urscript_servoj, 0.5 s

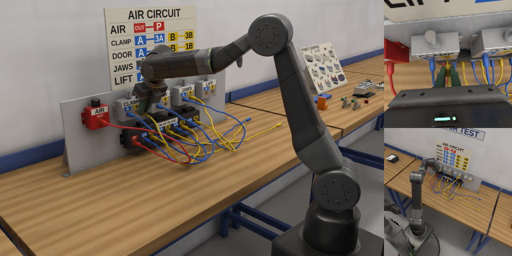R joints -28 34 65 -14 54 28, 688 212 183, 49 4 -87, 10 -100 1, 12. Torso joints 353. Base. Camera -362 846 555, 73 -59 -34, -64 -77 -1
servoj([-0.4868, 0.5957, 1.1283, -0.2394, 0.9459, 0.4818])
rq_move(228)
set_torso([0.353])
set_base([0.000, 0.000, 0.0000])

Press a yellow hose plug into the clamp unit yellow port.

servoj([-0.4789, 0.6215, 1.0851, -0.2332, 0.9600, 0.4671])
rq_move(255)
set_base([0.000, 0.000, -0.0001])
